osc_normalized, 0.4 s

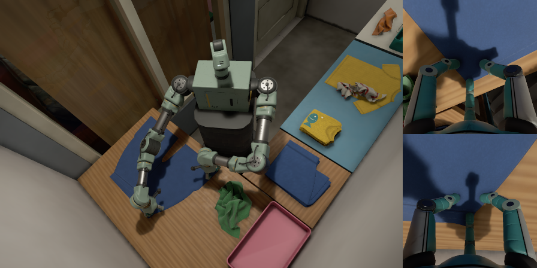R 633 -348 797, 1 0 -100, 85 53 1, 44, tips 0 -30 146, 26 15 146, -26 15 146. L 368 -60 796, -1 0 -100, -61 -79 0, 44, tips 0 30 147, 26 -15 146, -26 -15 146. Base. Camera 803 192 2204, -42 -22 -88, -18 97 -16

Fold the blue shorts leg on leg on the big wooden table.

[0.000, -0.002, 0.017, 0.000, 0.000, 0.000, 0.38, 0.000, 0.000, 0.000, 0.000, 0.000, 0.000, 0.000, 0.000, 0.000, 0.006, -0.003, 0.019, 0.000, 0.000, 0.000, 0.37, 0.000, 0.000, 0.000, 0.000, 0.000, 0.000, 0.000, 0.000, 0.000, 0.000, 0.000, 0.000]
